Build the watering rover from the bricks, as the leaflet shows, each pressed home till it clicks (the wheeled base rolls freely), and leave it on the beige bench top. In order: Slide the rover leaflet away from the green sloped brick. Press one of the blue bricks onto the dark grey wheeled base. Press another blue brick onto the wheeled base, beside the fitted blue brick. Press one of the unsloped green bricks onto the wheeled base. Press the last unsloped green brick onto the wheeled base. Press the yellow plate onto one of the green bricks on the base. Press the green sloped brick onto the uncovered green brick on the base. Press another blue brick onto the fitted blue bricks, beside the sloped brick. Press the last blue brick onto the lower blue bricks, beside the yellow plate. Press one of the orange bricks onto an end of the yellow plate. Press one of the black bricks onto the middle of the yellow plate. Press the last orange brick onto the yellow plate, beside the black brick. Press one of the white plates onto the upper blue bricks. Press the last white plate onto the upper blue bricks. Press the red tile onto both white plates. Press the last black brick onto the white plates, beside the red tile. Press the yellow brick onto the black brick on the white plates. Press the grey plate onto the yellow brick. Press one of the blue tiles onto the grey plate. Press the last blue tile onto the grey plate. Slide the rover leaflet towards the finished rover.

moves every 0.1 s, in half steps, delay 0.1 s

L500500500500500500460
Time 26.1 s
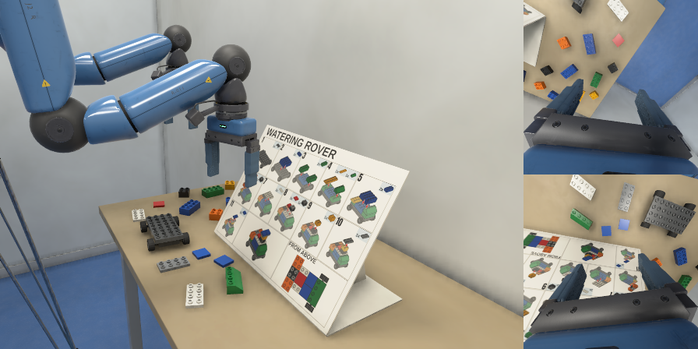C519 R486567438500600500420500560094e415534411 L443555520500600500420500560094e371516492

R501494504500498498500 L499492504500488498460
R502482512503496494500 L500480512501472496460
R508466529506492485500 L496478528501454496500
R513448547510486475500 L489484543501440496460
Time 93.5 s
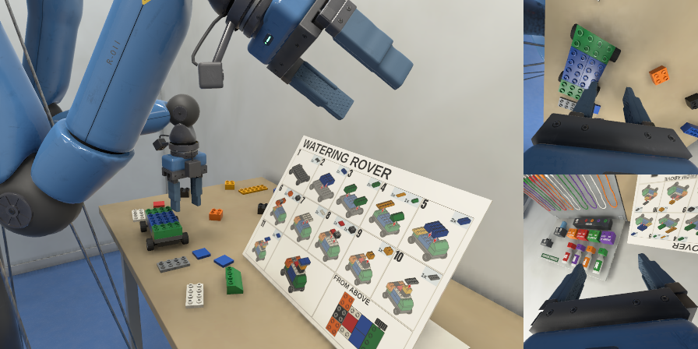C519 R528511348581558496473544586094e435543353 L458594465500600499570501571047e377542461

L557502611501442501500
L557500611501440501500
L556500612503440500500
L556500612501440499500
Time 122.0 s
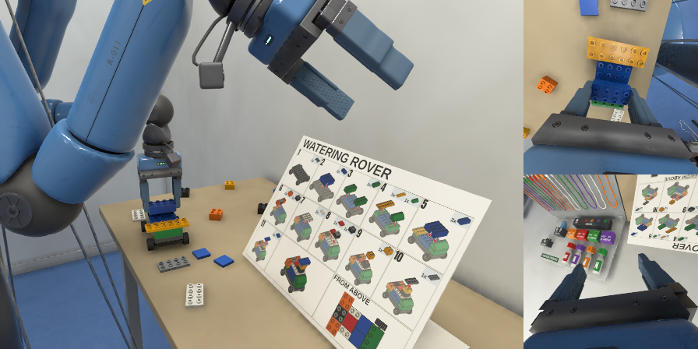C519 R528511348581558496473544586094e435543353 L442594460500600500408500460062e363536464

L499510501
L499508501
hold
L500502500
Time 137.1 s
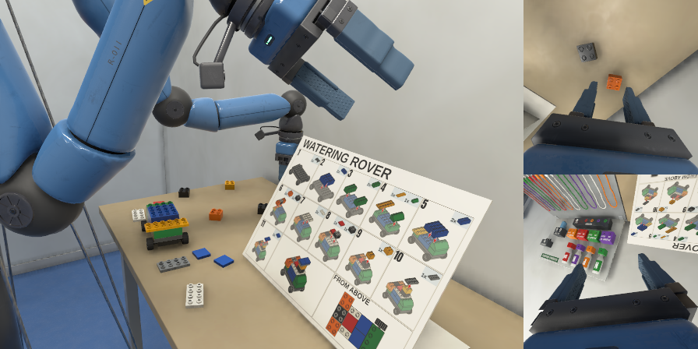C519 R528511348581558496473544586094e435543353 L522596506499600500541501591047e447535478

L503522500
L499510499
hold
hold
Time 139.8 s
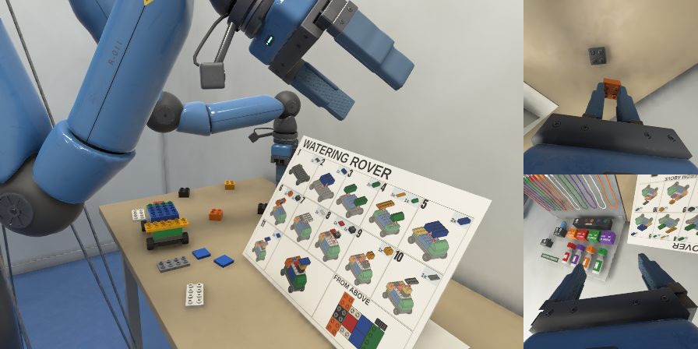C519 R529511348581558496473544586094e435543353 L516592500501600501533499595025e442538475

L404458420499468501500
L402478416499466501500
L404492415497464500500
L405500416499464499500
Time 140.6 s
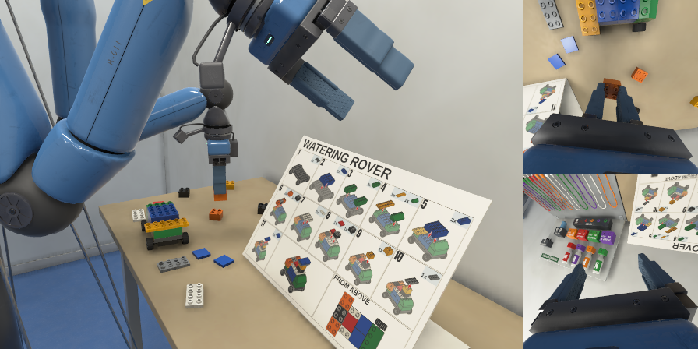C519 R528511348581558496473544586094e435543353 L474584464502600501482500598025e398546461

L420502435497474503500
L438502448497478503500
L457502463499484501500
L473504476500490500500
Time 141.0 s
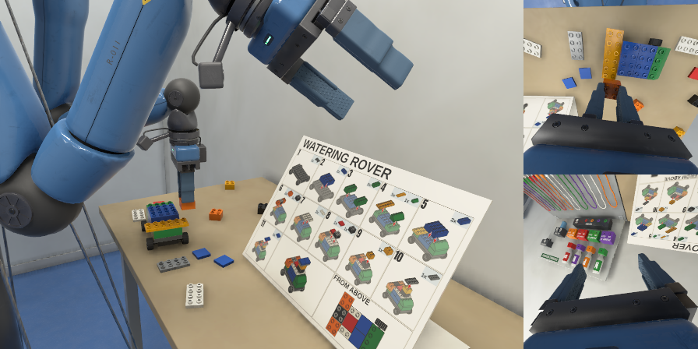C519 R528511348581558496473544586094e435543353 L458584451501600500464500593025e382544466

L486508488
L496510496
L500508500
L500504500
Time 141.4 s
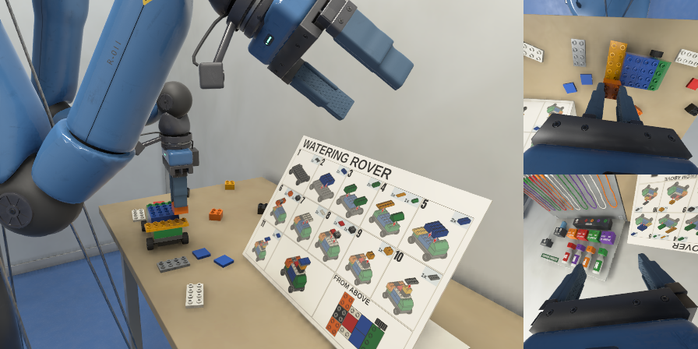C519 R528511348581558496473544586094e435543353 L455586449501600500461500592025e379543469

hold
hold
L500504500499500501500
L501510499
L501516499
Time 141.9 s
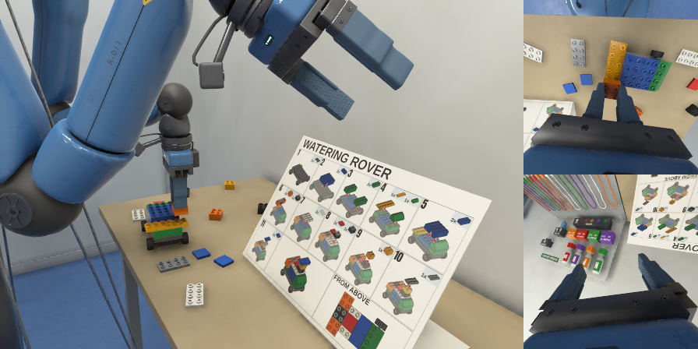C519 R528511348581558496473544586094e435543353 L455587449500600500461500592025e379543469

L500518500
L499516501
L499510501
L500508503
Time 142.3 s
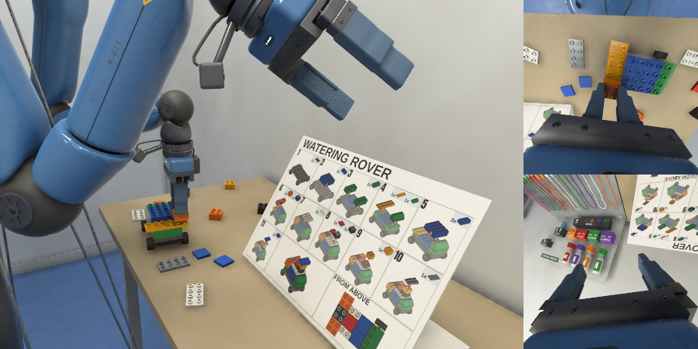C519 R528511348581558496473544586094e435543353 L455590449500600500461500592025e379542469

L499506501
hold
L500500500
hold
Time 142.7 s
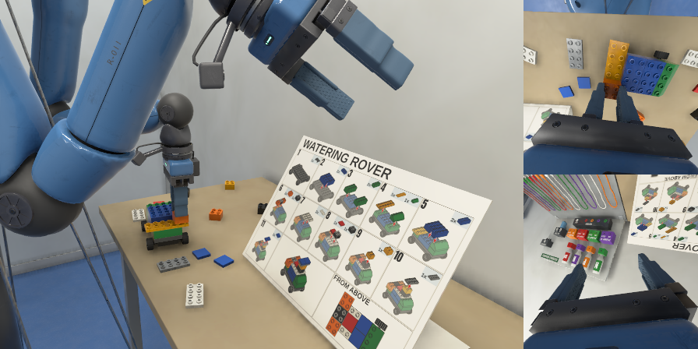C519 R528511348581558496473544586094e435543353 L455592449500600500461500592025e378542469

hold
L500506500
L500510500
L500514500
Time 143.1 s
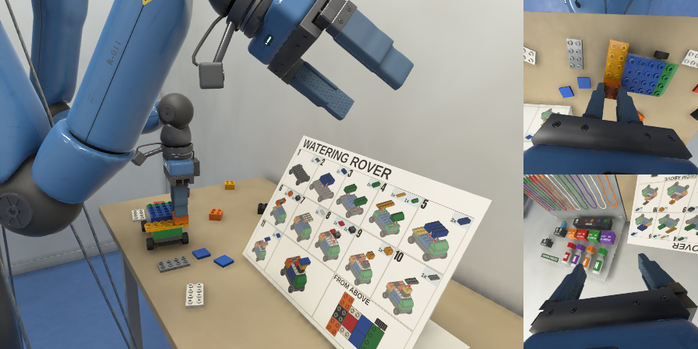C519 R528511348581558496473544586094e435543353 L455592449500600500461500592025e378542469

L499518501
L499516501
L499518501
hold
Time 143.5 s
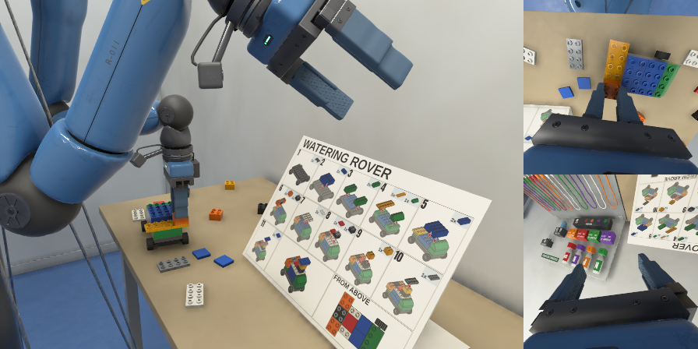C519 R528511348581558496473544586094e435542353 L455593449500600500461500592025e378542469

hold
hold
L499508501
L499500501500500503510
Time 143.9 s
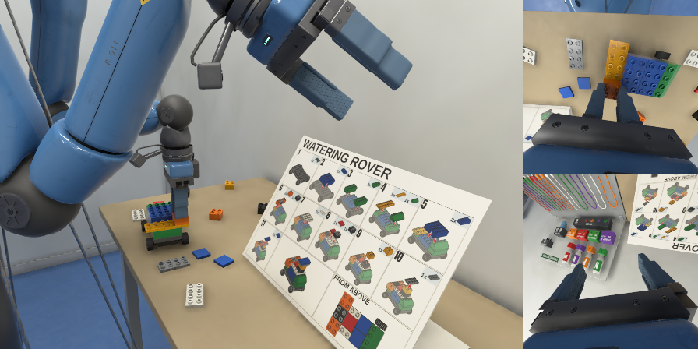C519 R528511348581558496473544586094e435543353 L455593449501600500461500592025e378542469

L499498501500500503508
hold
hold
hold
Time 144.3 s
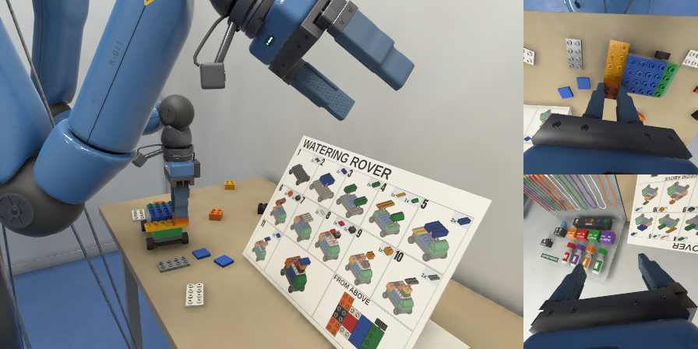C519 R529511349581558496473544586094e435543353 L455592449499600500461500592025e378542469

hold
hold
L501494501
L504488504500496500514
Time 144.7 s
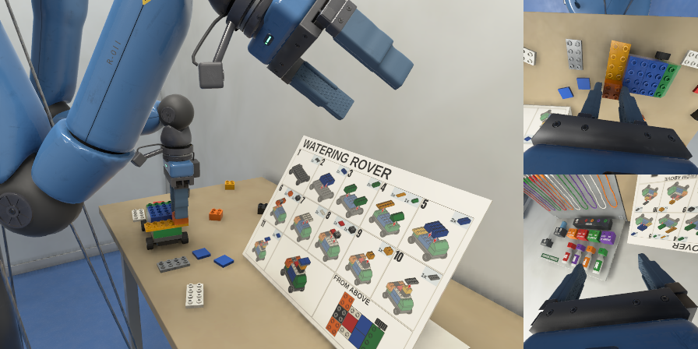C519 R528511348581558496473544586094e435543353 L455592449499600500461500592033e379542469

L515490516501488499500
L530498529501480499500
L549500550500468500500
L567500566500456500500
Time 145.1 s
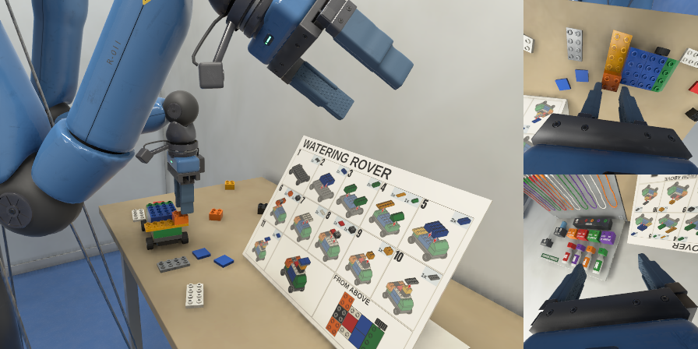C519 R528511348581558496473544586094e435543353 L459591453500600500453500588033e381543466

L578500578500448500500
L586500586500444500500
L589500589500442500500
L589500589503440500500
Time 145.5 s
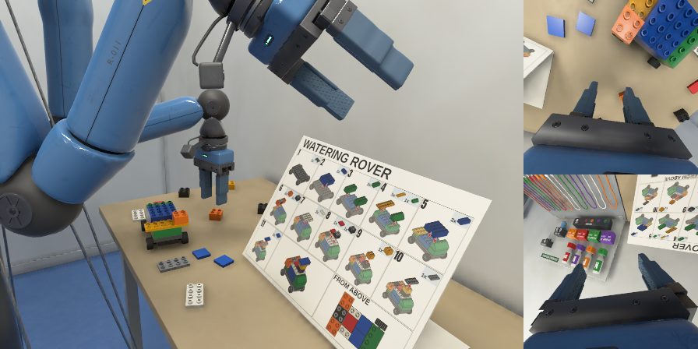C519 R528511348581558496473544586094e435543353 L475591469500600499423500564047e397546461

L583500586503444500500
L576500579501448499500
L566508565501456499500
L553518551501466499500
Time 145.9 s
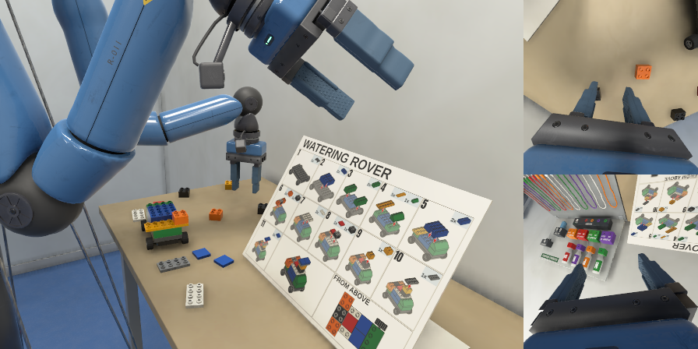C519 R528511348581558496473544586094e435543353 L494591488500600499404500526047e419546466

L537530537500476500500
L523538522500484500500
L511534509501492499500
L503522503
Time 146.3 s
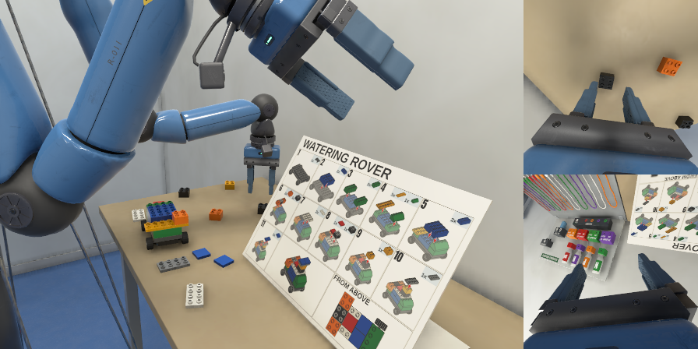C519 R528511348581558496473544586094e435543353 L503597497499600499400499507047e428543470

L500510500
hold
hold
hold
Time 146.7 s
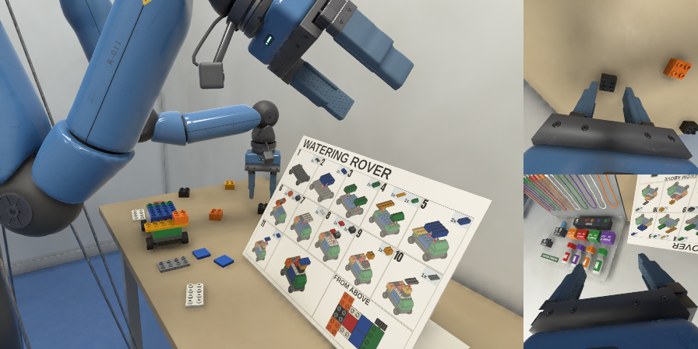C519 R528511348581558496473544586094e435543353 L503601497500600500400500505047e428543470

L506516500
L510532499500502500500
L508528500
L504516502
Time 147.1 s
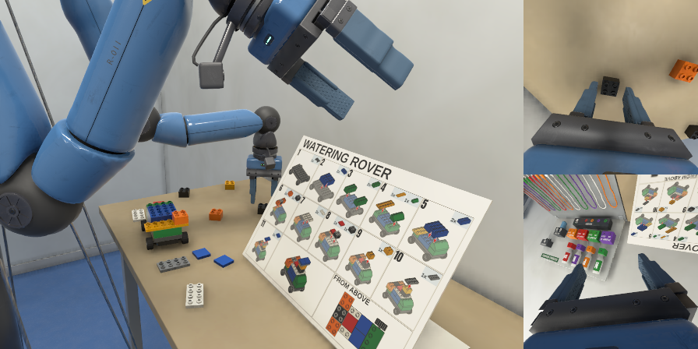C519 R528511348581558496473544586094e435543353 L504605497500600500400500506047e429543470

L500508500501500499500
hold
hold
L500498500500500500460
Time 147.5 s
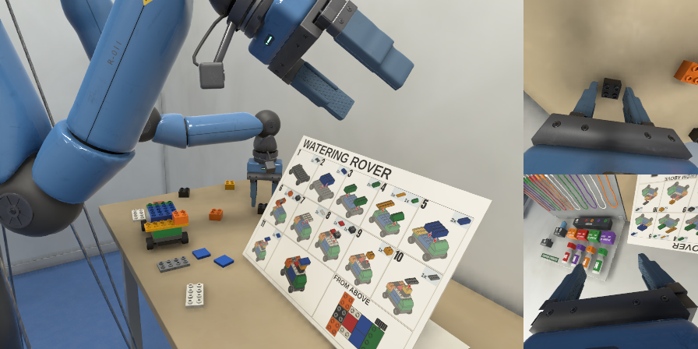C519 R528511348581558496473544586094e435543353 L505607497500600500400500506047e429543470

L500500500500500500460
L500500500500500500460
hold
L500498500500500500460
hold
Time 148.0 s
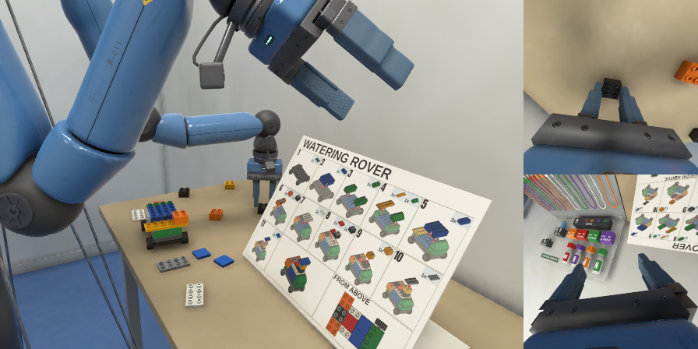C519 R528511348581558496473544586094e435543353 L505607497500600500400500506025e429543470

hold
hold
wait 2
L494484497500502500500
L489464491500506500500
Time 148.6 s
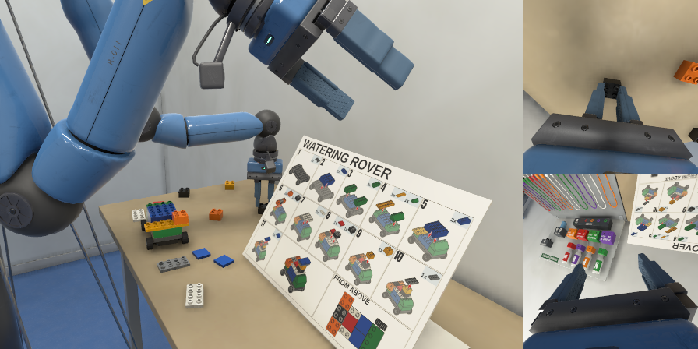C519 R528511348581558496473544586094e435543353 L505606497500600500400500507025e429543470

L474440475500514500500
L456420459500524500500
L434420441500536500500
L419432425500546500500
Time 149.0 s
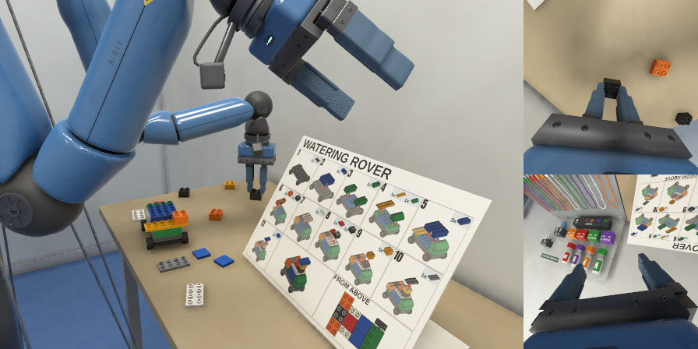C519 R529511348581558496473544586094e435543353 L498591491501600501402501521025e423545467

L415452415500552497500
L415472412502556496500
L408488410500556500500
L400498410498554504500
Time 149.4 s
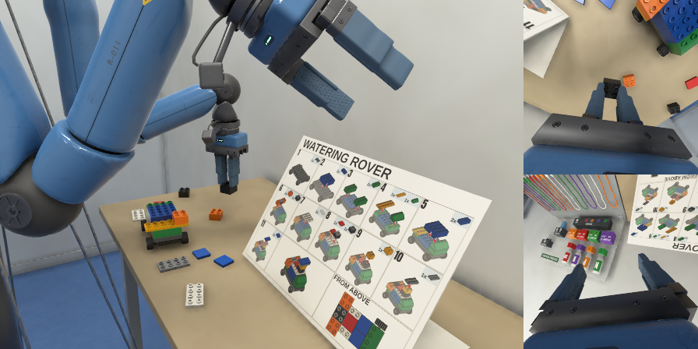C519 R528511348581558496473544586094e435543353 L479582472504600501418503558025e403547461

L395502414498552507500
L400502419498550507500
L416502431498542504500
L435502445499534501500
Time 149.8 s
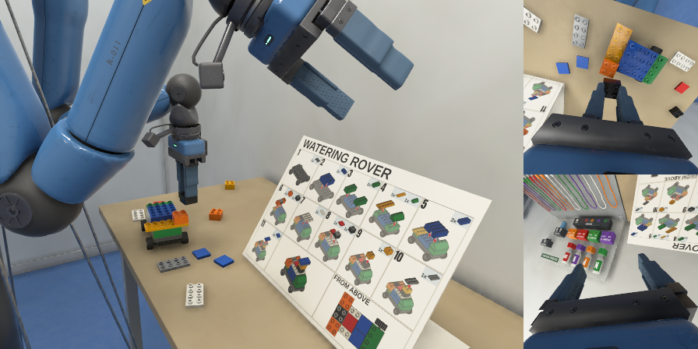C519 R528511348581558496473544586094e435543353 L457582453500600500446500584025e382544465

L456502462499524501500
L473502474499516501500
L486508485
L496512496500504500500
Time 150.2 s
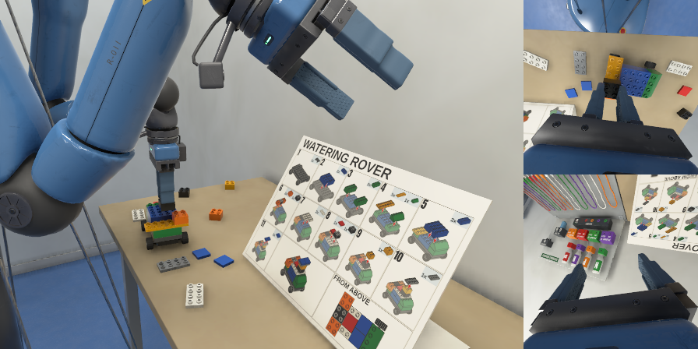C519 R528511348581558496473544586094e435543353 L448583446500600500460500592025e375541473

hold
L500502500500500500500
hold
hold
L496512501
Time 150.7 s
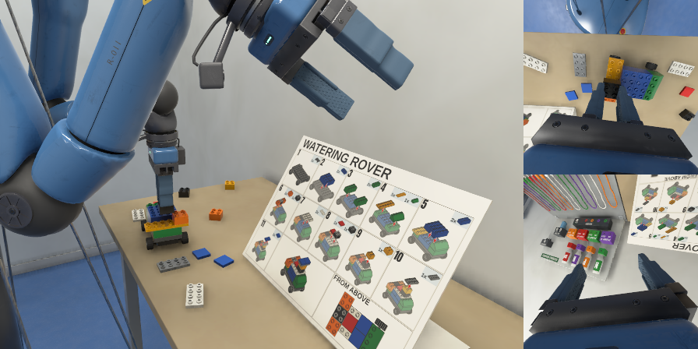C519 R528511348581558496473544586094e435543353 L448584446500600500461500592025e375541473

L493524501
L496526501
L500522500
L501516501
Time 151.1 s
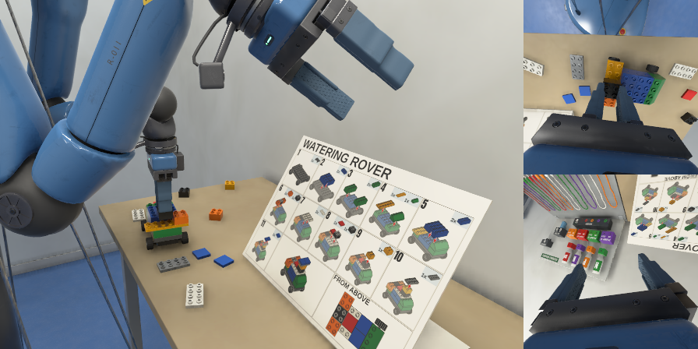C519 R528511348581558496473544586094e435543353 L447588446500600500461500592025e373540474

L500510503
L500508503
L501506501
hold
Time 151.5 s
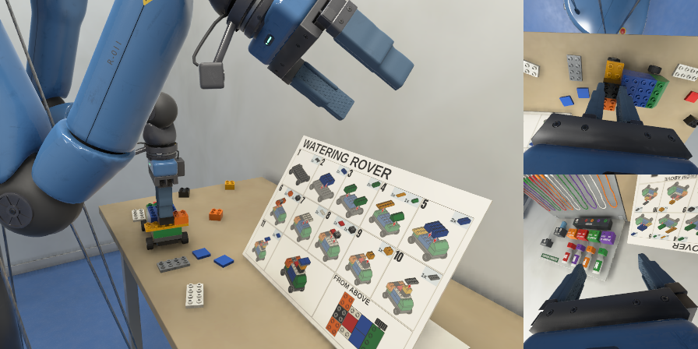C519 R528511348581558496473544586094e435543353 L448591446500600500461500592025e373540474

hold
hold
L500500500
L500498500
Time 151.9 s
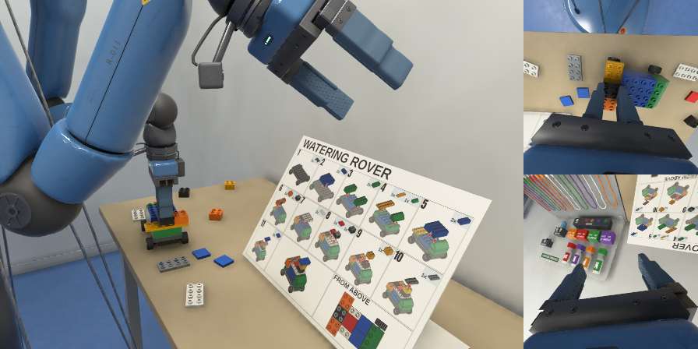C519 R528511348581558496473544586094e435543353 L448591446500600500461500592025e373540474

L501498501
hold
hold
L500502500
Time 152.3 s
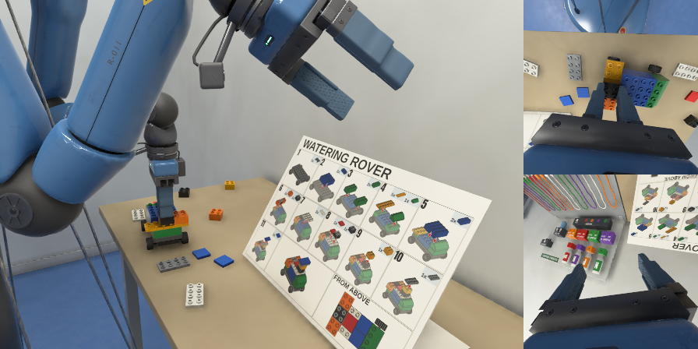C519 R528511348581558496473544586094e435543353 L448591446500600500461500592025e373540474

hold
L500502500
hold
hold
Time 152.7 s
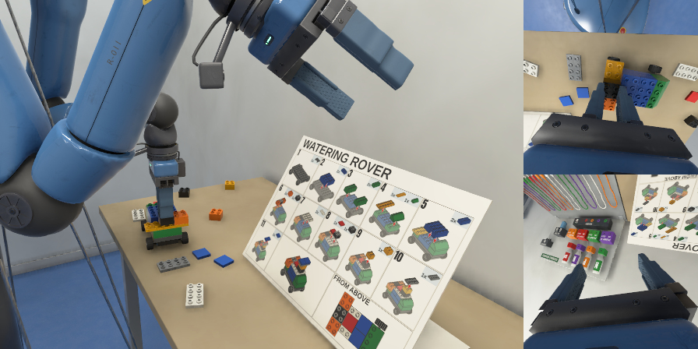C519 R528511348581558496473544586094e435543353 L448591446500600500461500592025e373540474

hold
L500506500
L500510500
L499514501
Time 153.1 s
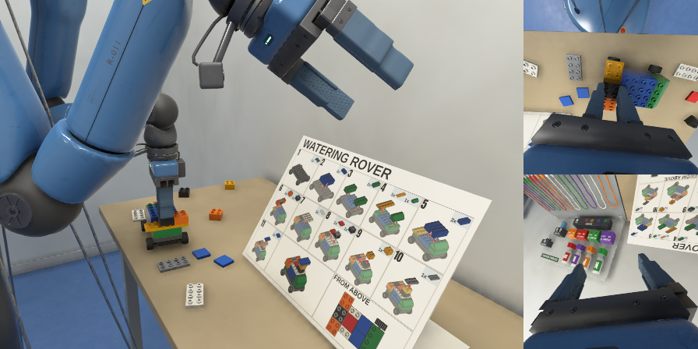C519 R528511348581558496473544586094e435543353 L448592446500600500461500592025e373540474

L499518501
L499516501500500500500
L499518501
hold
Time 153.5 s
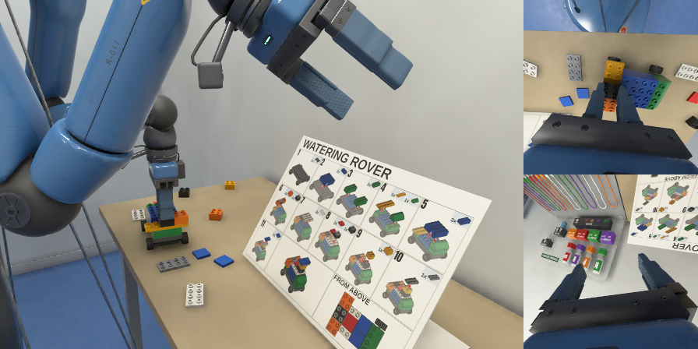C519 R528511348581558496473544586094e435542353 L448592446501600500461501592025e373540474

hold
hold
L500508503
L497500503499500501510
